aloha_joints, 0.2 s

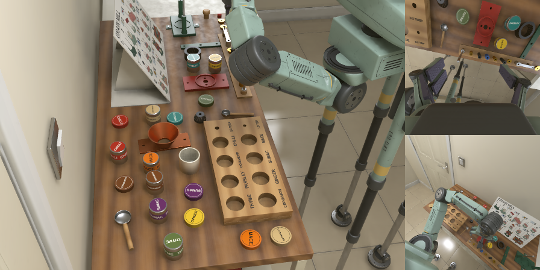R joints -10 119 58 110 -130 -106 -112, 417 -296 1073, 0 0 -100, -4 -100 0, 108. Torso joints 589. Base. Camera 999 794 1817, -29 -66 -70, -92 39 1
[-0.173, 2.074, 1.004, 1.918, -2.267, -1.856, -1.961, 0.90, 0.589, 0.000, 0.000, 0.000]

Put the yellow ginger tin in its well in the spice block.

[-0.068, 2.036, 1.110, 1.885, -2.176, -1.807, -1.889, 0.57, 0.589, 0.000, 0.000, 0.000]
